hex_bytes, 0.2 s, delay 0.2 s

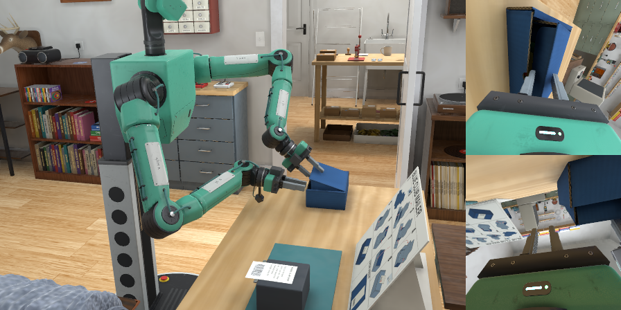R 208 627 1487, 95 14 -29, 29 -2 96, 24. L 282 644 1635, 73 65 -20, 63 -76 -18, 35. Base. Camera 1563, -1 32 95, 100 4 0

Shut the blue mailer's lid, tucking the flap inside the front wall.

800800800800800800C81800800800800800800B14800800800
